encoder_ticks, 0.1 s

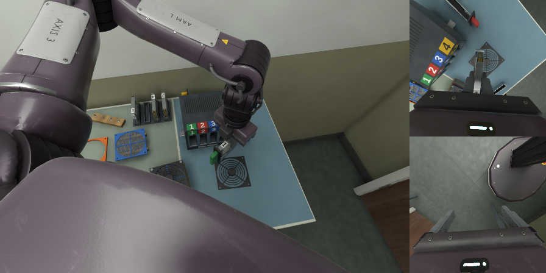R joints -56 -10 44 119 -58 -53 17, 64 -368 770, 0 0 -100, 0 100 0, 110. L joints 101 31 -112 114 -71 1 -26, 401 99 974, 0 0 -100, -31 -95 0, 15. Torso joints 808. Base. Head 29 60. Camera 112 31 1502, 44 24 -87, 48 -88 0
1406,1936,2548,3399,1391,1446,2244,110,3192,2400,773,3344,1239,2064,1747,15,808,0,0,2048,2372,2729

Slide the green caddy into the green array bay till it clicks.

1405,1936,2548,3399,1392,1446,2243,110,3165,2475,784,3412,1220,2019,1990,0,808,0,0,2048,2373,2729
